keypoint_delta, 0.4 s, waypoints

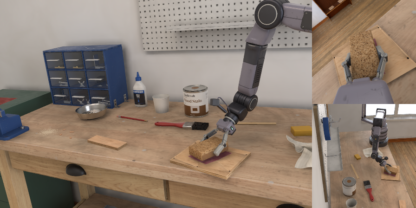R 126 438 884, -69 58 -43, -53 1 85, 61. Camera 477, -3 30 95, 100 9 0

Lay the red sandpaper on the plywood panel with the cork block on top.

R500509500495500508505500492
